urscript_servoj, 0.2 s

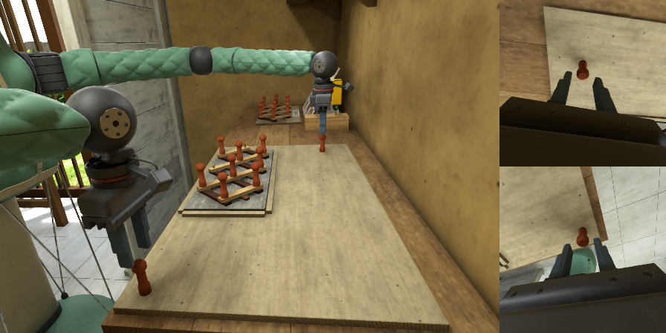R joints 96 56 -101 118 -91 83 -118, 682 -248 101, 0 0 -100, 0 -100 0, 38. L joints 91 47 -94 67 92 -86 21, 958 471 103, 0 0 -100, 0 -100 0, 38. Torso joints 601. Camera 969 -577 387, -24 89 -37, 97 24 -7
servoj([1.6733, 0.9696, -1.7642, 2.0584, -1.5827, 1.4434, -2.0563]) # right
rq_move(168) # right
servoj([1.5797, 0.8162, -1.6484, 1.1762, 1.6002, -1.4986, 0.3601]) # left
rq_move(168) # left
set_torso([0.601])

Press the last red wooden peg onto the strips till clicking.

servoj([1.6507, 0.9677, -1.7714, 2.0558, -1.6058, 1.4268, -2.0544]) # right
servoj([1.5588, 0.8141, -1.6461, 1.1725, 1.5923, -1.4818, 0.3591]) # left
